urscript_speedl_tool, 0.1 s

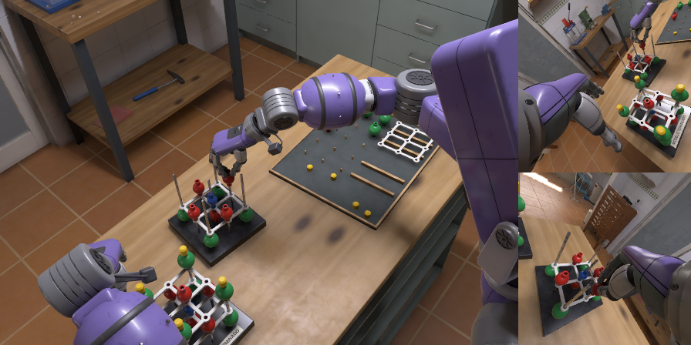R -119 812 772, -11 99 4, -99 -12 7, 4, tips 15 37 124, 24 55 125, 6 56 125, -10 43 56. L -271 701 410, 0 100 0, 30 0 -95, 96, tips 15 12 123, 21 -106 124, 4 -106 125, -13 -107 122. Base. Camera 978, -4 73 68, 100 6 0

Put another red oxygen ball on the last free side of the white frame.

speedl(in_tool([0.004, -0.013, 0.095, 0.00, 0.00, 0.00]), a=5) # right
rq_move(255) # right
set_thumb([0.000, 0.000, 0.000]) # right
set_index([0.000, 0.000, 0.000]) # right
set_middle([0.000, 0.000, 0.000]) # right
set_ring([0.000, 0.000, 0.000]) # right
speedl(in_tool([0.000, 0.000, 0.000, 0.00, 0.00, 0.00]), a=5) # left
rq_move(0) # left
set_thumb([0.000, 0.000, 0.000]) # left
set_index([0.000, 0.000, 0.000]) # left
set_middle([0.000, 0.000, 0.000]) # left
set_ring([0.000, 0.000, 0.000]) # left
set_base([0.000, 0.000, 0.00])
